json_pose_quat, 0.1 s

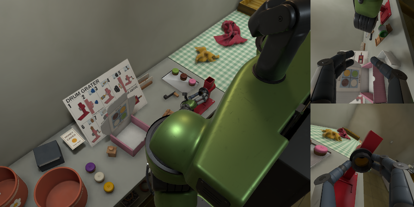R 420 -451 121, -1 -100 0, -79 1 61, 45, tips 0 -33 145, 12 29 146, -12 29 146. L 344 -69 169, 69 -70 -18, -29 -4 -96, 38, tips 0 28 146, 12 -27 146, -12 -27 147. Base. Camera -70 456 1232, 44 -46 -77, -72 -69 1
{"right": {"position": [0.420, -0.451, 0.121], "rotation": [0.637, 0.632, -0.314, 0.311], "gripper": 0.045, "thumb": [0.000, -0.033, 0.145], "index": [0.012, 0.029, 0.146], "middle": [-0.012, 0.029, 0.146]}, "left": {"position": [0.344, -0.069, 0.169], "rotation": [0.170, -0.371, 0.673, -0.617], "gripper": 0.038, "thumb": [0.000, 0.028, 0.146], "index": [0.012, -0.027, 0.146], "middle": [-0.012, -0.027, 0.147]}, "base": [0.000, 0.000, 0.000]}

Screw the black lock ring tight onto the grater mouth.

{"right": {"position": [0.419, -0.449, 0.121], "rotation": [0.640, 0.635, -0.308, 0.305], "thumb": [0.000, -0.032, 0.145], "middle": [-0.012, 0.030, 0.145]}, "left": {"thumb": [0.000, 0.028, 0.145], "middle": [-0.012, -0.027, 0.146]}}
